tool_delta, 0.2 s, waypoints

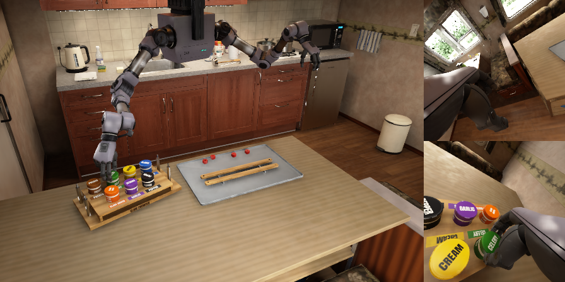R -411 732 1051, -1 100 0, -10 0 -99, 46, tips 14 16 124, 23 77 125, 5 77 125, -12 42 56, -28 40 51. L 554 459 1738, 0 100 0, -64 0 77, 66, tips 15 -6 125, 24 -88 125, 5 -87 126, -11 -40 66, -27 -38 59. Base. Camera 1673, 0 48 88, 100 -1 0

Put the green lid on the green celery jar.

R500500501500500500485t503523495i499488498m500490498r500500500l500500500 Lt500500500i500499500m500500499r500500499l500500500 B500500500
